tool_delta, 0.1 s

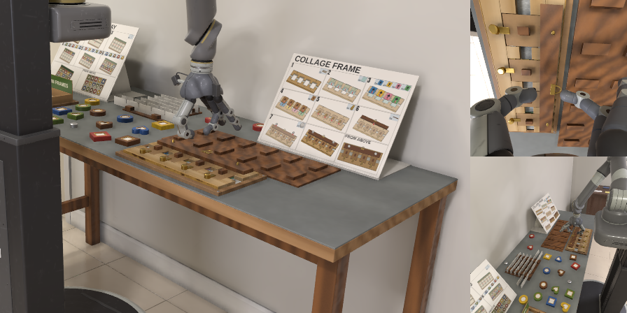R -70 466 1566, 0 100 0, 67 0 74, 40, tips 0 -33 157, 30 124 157, 0 31 160, -30 124 157. Base. Camera 539, 2 32 95, 100 -6 0

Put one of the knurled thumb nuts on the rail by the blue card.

R501500500500500500498t500502500i500500500m500498500r500500500
